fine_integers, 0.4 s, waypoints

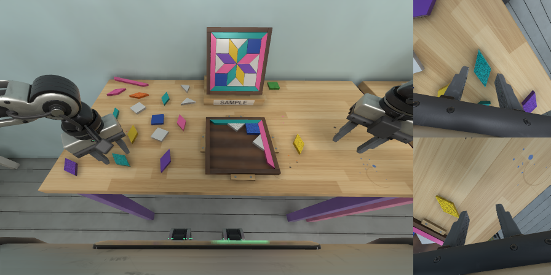R 330 -380 952, 0 0 -100, -63 -78 0, 47. L 321 265 900, 0 0 -100, -59 81 0, 47. Base. Head 0 55. Camera 112 0 1285, 57 0 -82, 0 -100 0
32968,-37992,95241,-29633,10420,84,4744,32096,26490,89989,9693,-29851,-44,4719,0,0,0,12,9597

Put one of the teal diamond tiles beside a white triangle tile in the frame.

32982,-37980,95236,-29634,10419,87,4744,32096,26482,87940,9568,-29896,-37,4719,0,-1,0,6,9591
